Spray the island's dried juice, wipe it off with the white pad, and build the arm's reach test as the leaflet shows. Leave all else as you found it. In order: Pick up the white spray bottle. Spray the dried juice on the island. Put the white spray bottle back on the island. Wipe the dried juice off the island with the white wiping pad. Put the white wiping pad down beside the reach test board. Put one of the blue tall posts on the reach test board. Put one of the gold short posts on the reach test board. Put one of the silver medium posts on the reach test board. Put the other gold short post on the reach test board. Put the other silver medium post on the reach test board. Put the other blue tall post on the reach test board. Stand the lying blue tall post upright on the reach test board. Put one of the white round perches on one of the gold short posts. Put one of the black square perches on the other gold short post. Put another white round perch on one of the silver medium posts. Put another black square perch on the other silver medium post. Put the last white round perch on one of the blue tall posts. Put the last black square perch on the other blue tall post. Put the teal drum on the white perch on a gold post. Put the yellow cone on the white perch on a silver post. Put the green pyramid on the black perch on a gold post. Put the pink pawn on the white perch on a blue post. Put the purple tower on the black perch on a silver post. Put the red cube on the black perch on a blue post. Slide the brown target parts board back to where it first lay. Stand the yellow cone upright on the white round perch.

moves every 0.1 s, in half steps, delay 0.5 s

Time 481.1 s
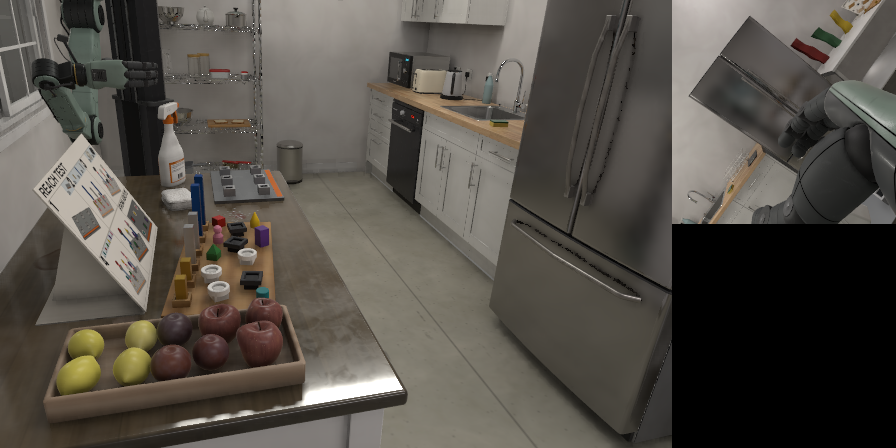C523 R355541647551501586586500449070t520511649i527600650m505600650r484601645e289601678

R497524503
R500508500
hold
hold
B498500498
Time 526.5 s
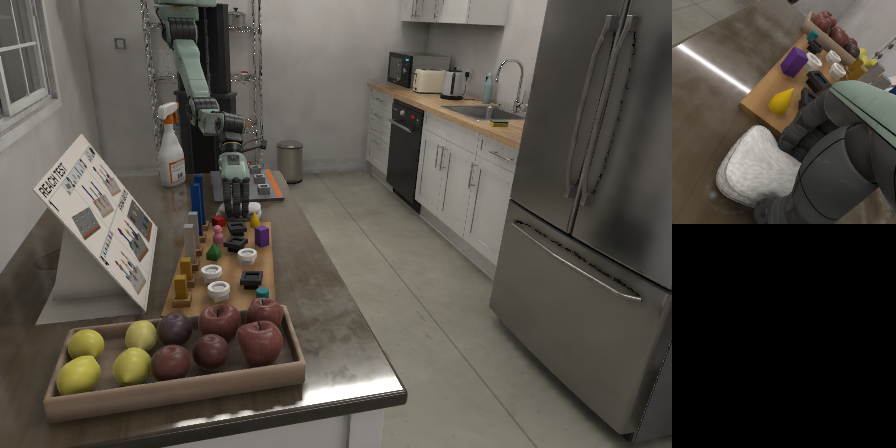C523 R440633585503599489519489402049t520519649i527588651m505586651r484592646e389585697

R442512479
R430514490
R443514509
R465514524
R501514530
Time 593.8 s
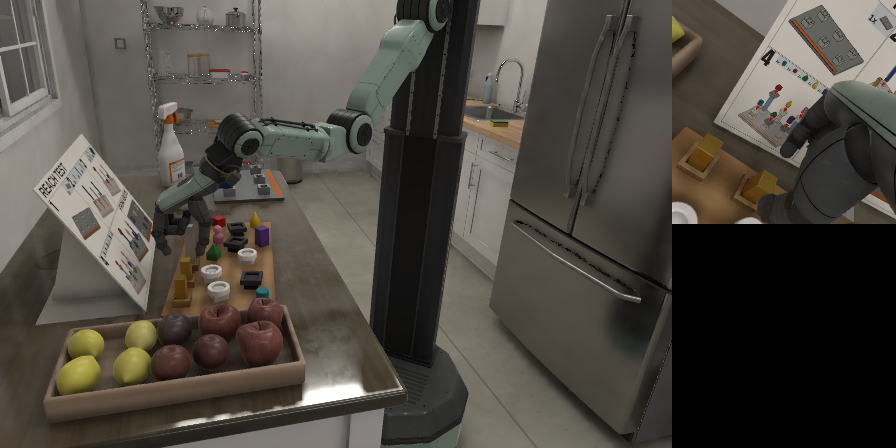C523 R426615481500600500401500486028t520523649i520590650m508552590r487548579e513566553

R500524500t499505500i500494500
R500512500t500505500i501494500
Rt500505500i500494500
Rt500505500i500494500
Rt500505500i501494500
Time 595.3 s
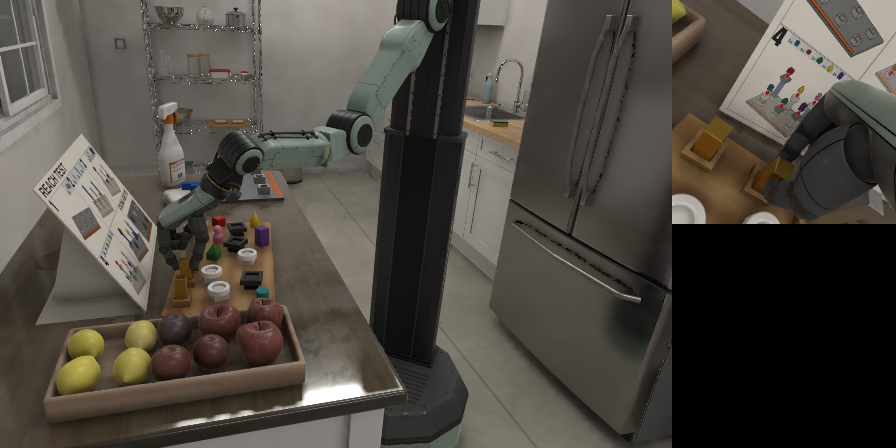C523 R426624481500600500401500487004t519539649i521573650m508552587r487548577e513567554

hold
Rm500501497r500501497
hold
hold
R500476500m500501499r500502499
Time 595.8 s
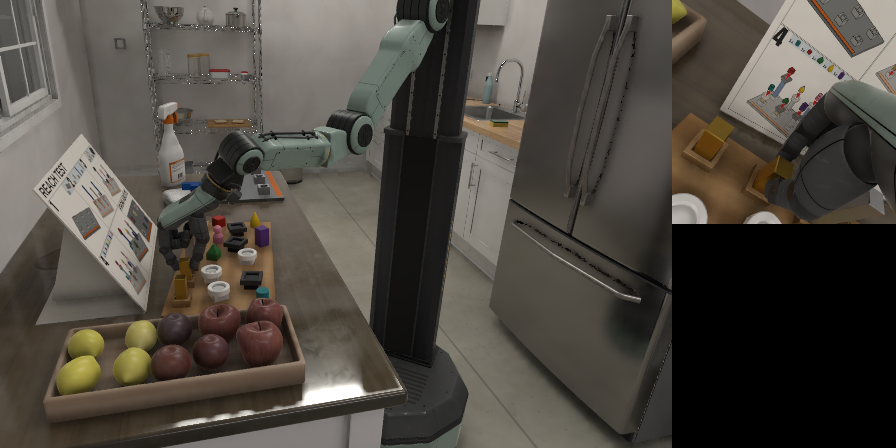C523 R426624481500600500401500487003t519540648i522573650m508552581r487549572e513567554

R500448502
R500422506
R499404512
R497402530500504500500
R493410552500508498500
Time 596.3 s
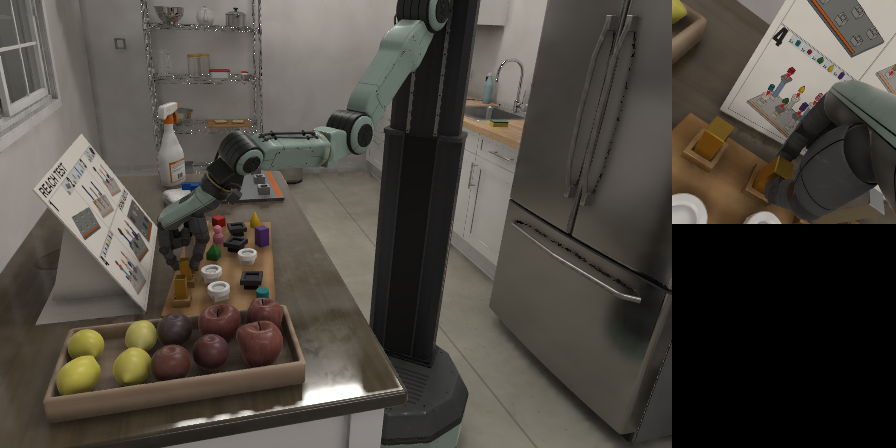C523 R426624481500600500401500487004t519540648i522573650m508553577r487550568e513567554

R492424572502510499500
R493434585502512499500
R495448594502514499500
R496460598502514499500
R497470602500516498500t503517495
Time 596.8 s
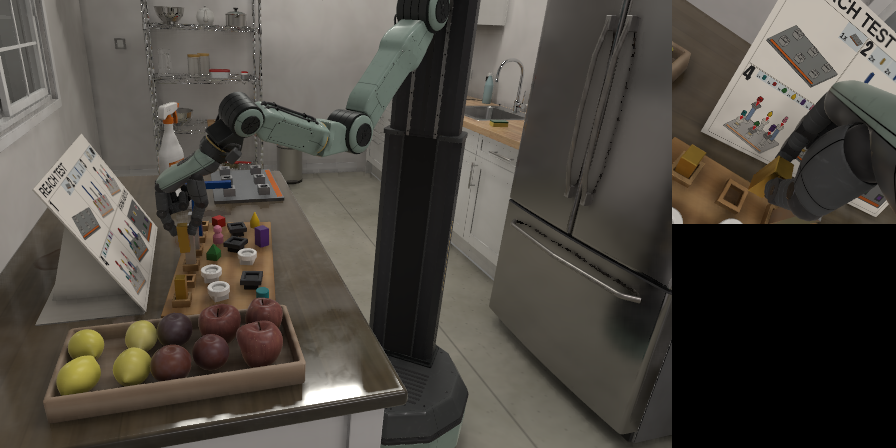C523 R426602484499600499401499488004t519540648i522573650m508554576r487552568e512567554

R498476607500518498500
R500482607502520499500
R500488607502520499500
R502494608502522499500
R504496608502522499500
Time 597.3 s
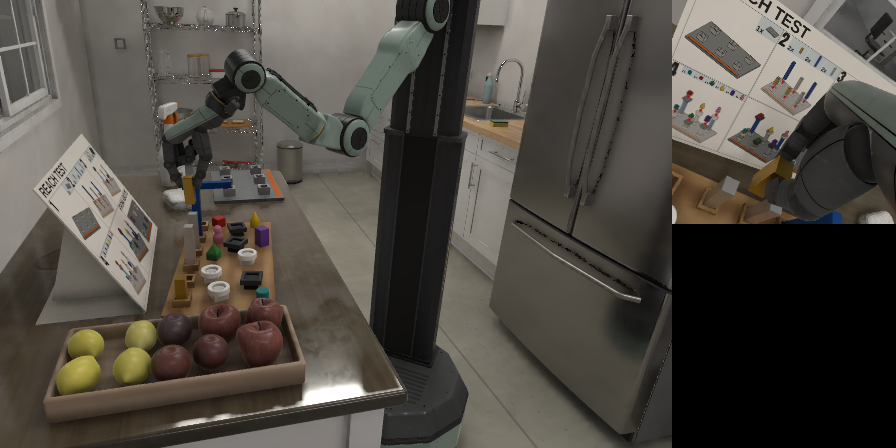C523 R425585508499600499400499500004t519540648i522573650m508554576r487552568e511571562

R504500608502522499500
R504502608502524499500
R506506609502526499500
R508510607502526499500
R509510610502526499500
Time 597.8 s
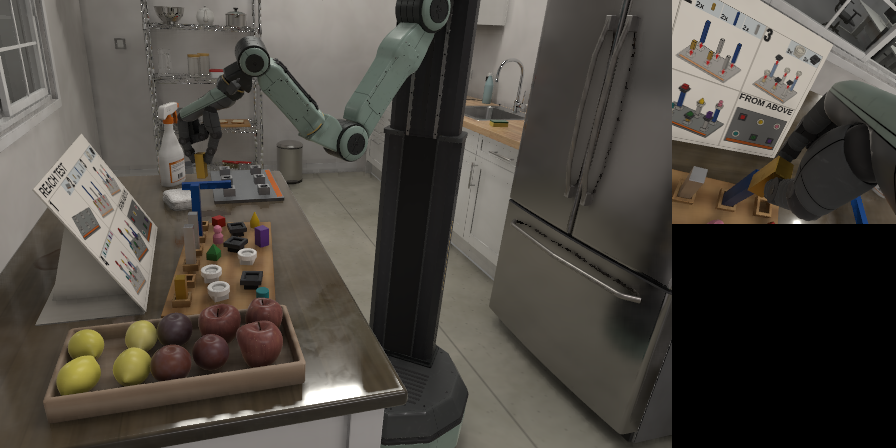C523 R425580537499600499402500518004t520540649i522573650m508554576r487552568e511577574

R509512610502528499500
R510516608502528500500
R512518606502528500500
R513520604502530499500
R513520602502530499500
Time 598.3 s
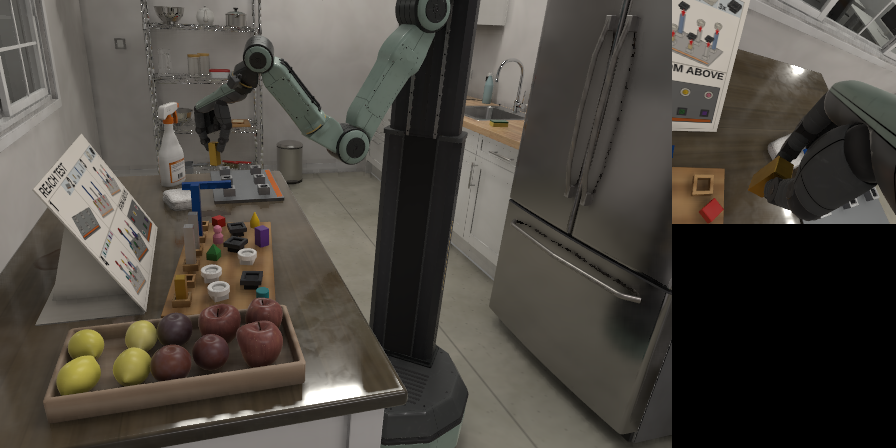C523 R427581567500600499408500540004t520540649i522573650m508554576r487552568e514582586

R515524603502530500500t504518494
R517526603502532500500
R518528601500532500500
R518530601500532500500
R520532600502534499500
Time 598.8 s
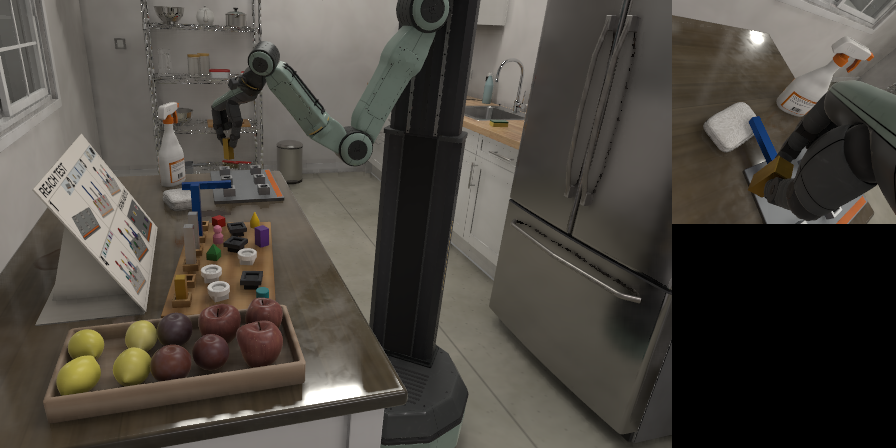C523 R430586597500600499423500563004t520540649i522573650m508554576r487552568e518586597

R521536598502534499500
R519540596502532500500
R522542592502532500500
R522548584502530500500
R520552569502526500500
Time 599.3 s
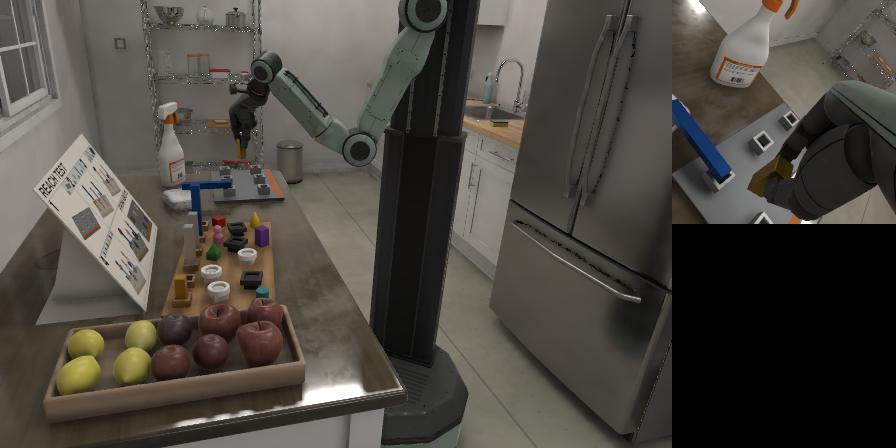C523 R435593626500600499445501583004t521540648i522573650m508554576r487552568e523589606

R510550542502516499500
R503542513
R500524500
hold
hold
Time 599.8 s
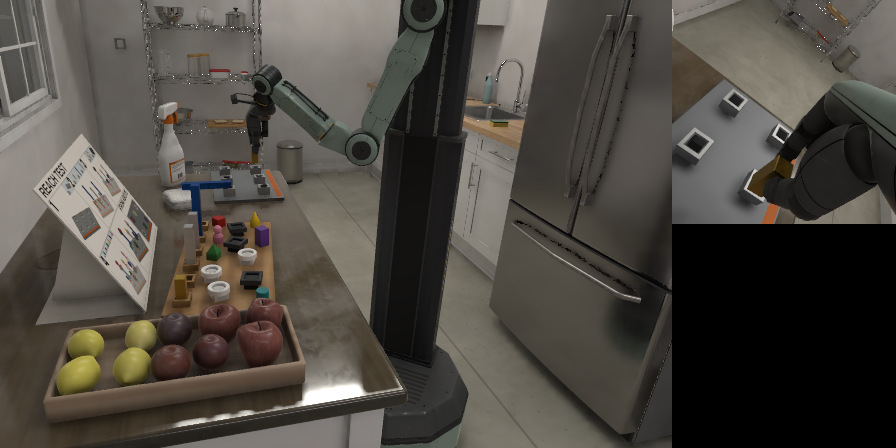C523 R441605652500600499473501596004t521540648i522573650m508554576r487552568e527590612

hold
R502502500503498503500
R504504499505494503500
R505506495508492502500
R505508495508494502500
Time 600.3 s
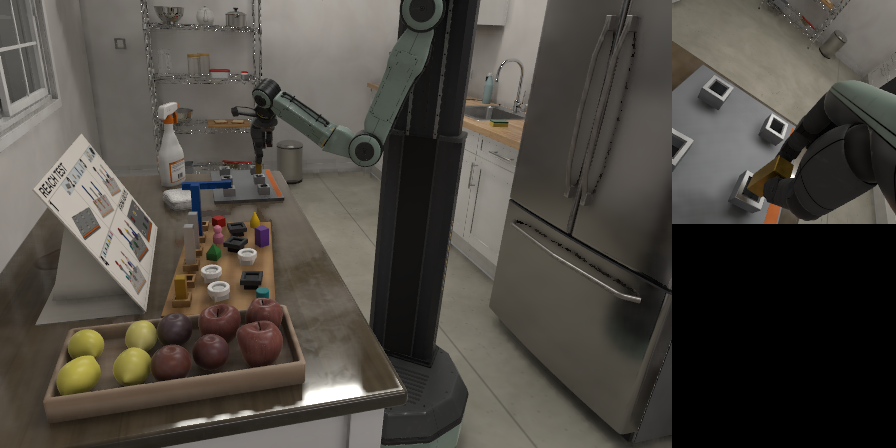C523 R442614657501600500480500598004t521540648i522573650m508554576r487552568e530591613

R502514499504496501500
R500520500
R500524500
R500524500t502517494
R500526500
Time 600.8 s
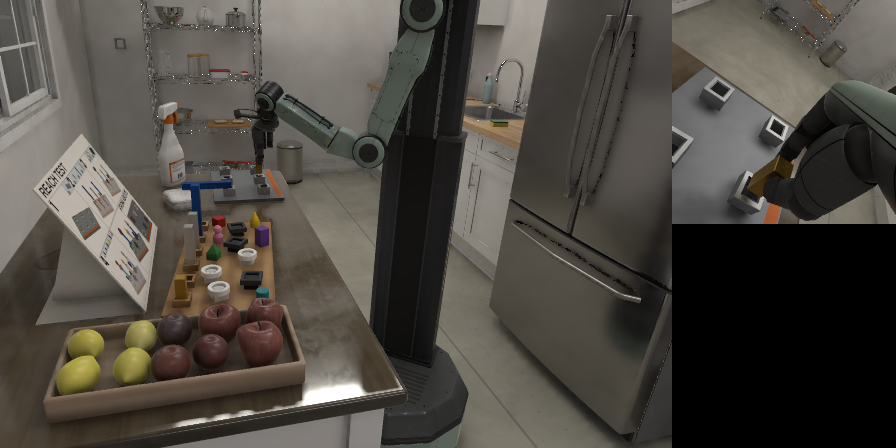C523 R443615657499600503476496597004t521540648i522573650m508554576r487552568e533592612

R500522500
hold
R500502500
hold
hold
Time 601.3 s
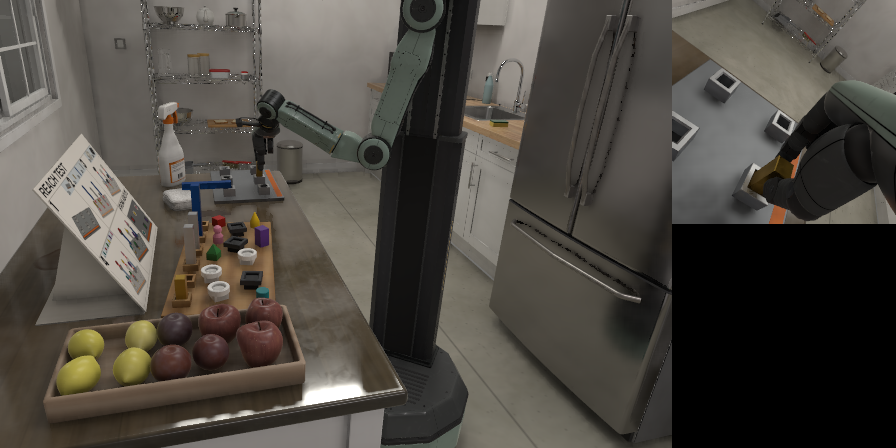C523 R443620657499600505475495597004t521539648i522573650m508554576r487552568e536593611

Rt501513496i501487496
R500502500t500505499i500496499
Rt500499500i500501500
hold
Ri500501500
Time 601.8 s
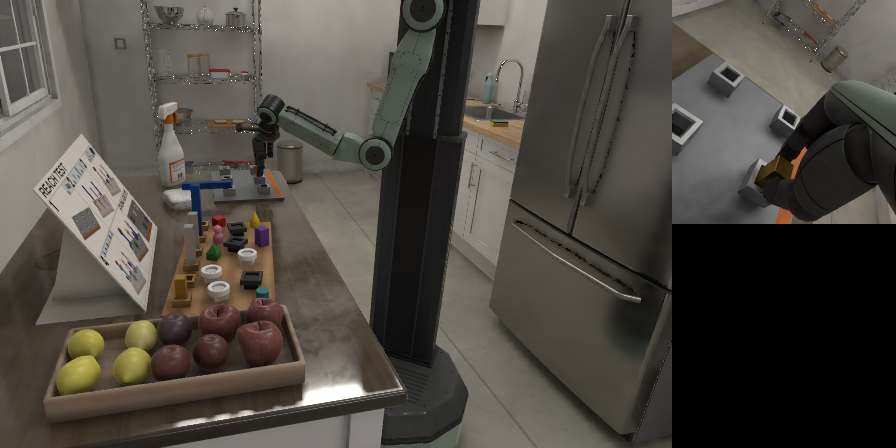C523 R443623657499600505475495597005t521539648i522573650m508554576r487552568e537593611

R500496500t500499500
R500474500t500497500i500503500
R500452500t500493500i499507500m500500502r500498503
R500436492500498500500t500490500i499510500m500497505r500497507
R499430481500494500500t499489500i498511500m500498509r500497508
R495432455498484500500t499492500i499508500m500499509r500499507
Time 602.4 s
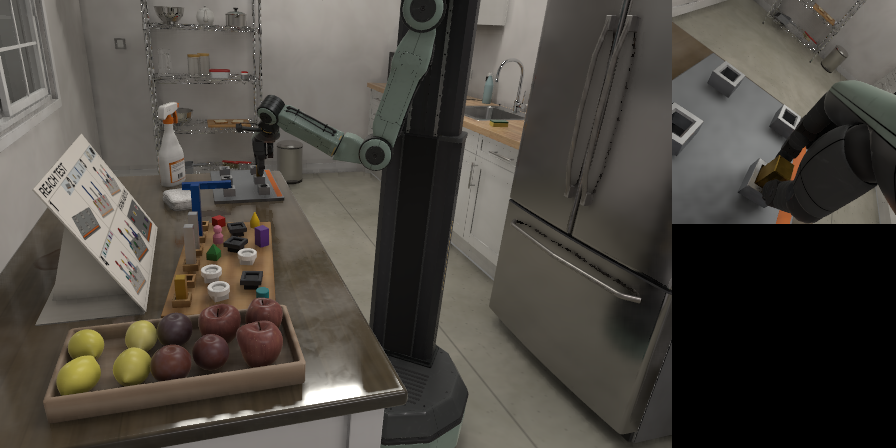C523 R443623657499600505475495597008t521537649i521575650m508554576r487552568e537593611

R491436430499476498500m499501507r500500505
R491444413499470498500r500500503
R491454405499468498500m500501502
R490462402499468498500
R488468400499468498500r500500501
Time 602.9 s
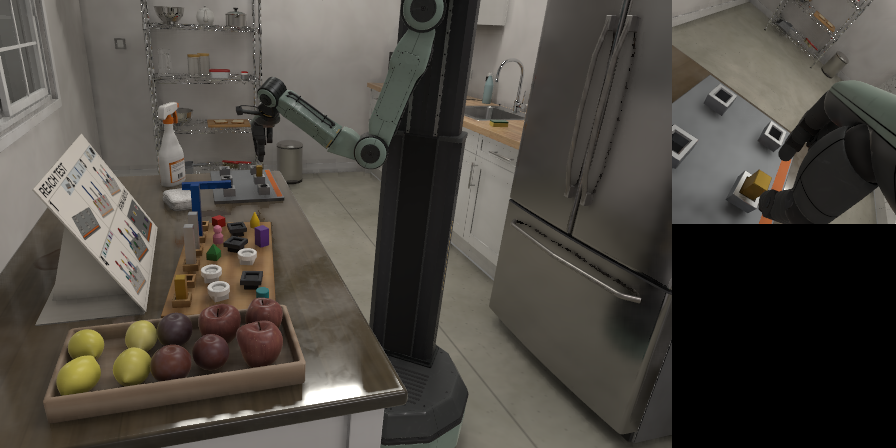C523 R443608654498600505471494596024t520526649i520587650m508551583r487549575e533592611

R489472398498468500500m500500501
R488474400498468500500
R489478398497468497500
R489480396497468497500
R487482396498470500500
